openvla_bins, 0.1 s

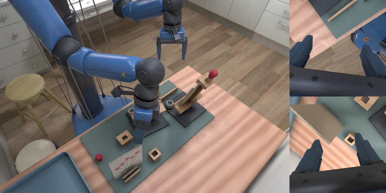R -17 115 604, -14 79 59, 8 -59 80, 64. L 117 -179 812, 7 69 72, -99 -3 12, 94. Base. Camera 1542, 0 -63 -78

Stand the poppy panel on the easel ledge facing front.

129 131 125 128 104 125 174 128 128 128 128 128 128 255 128 128 128
